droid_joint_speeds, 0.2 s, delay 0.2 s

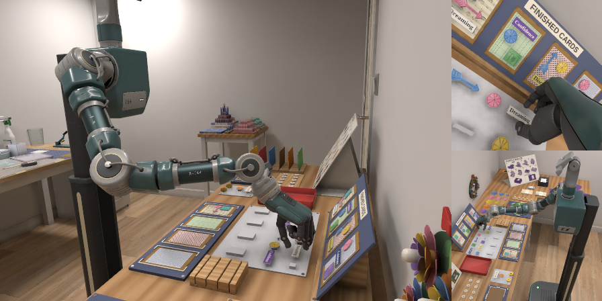R joints 34 25 -33 73 20 -57 28, 668 -190 25, 4 0 -100, 100 -5 4, 15, tips 15 26 124, 15 69 125, 7 43 74, -10 40 66, -22 39 59. Torso joints 776. Base. Camera 740 -919 420, -31 93 -21, 95 31 -4

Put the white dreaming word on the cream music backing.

[0.01, -0.01, 0.00, -0.05, 0.00, 0.03, -0.01, 0.99, 0.000, 0.046, 0.000, 0.005, -0.047, 0.000, 0.000, 0.000, 0.000, 0.000, 0.000, 0.000, 0.000, 0.000, 0.000, 0.000, 0.000, 0.000, 0.00]
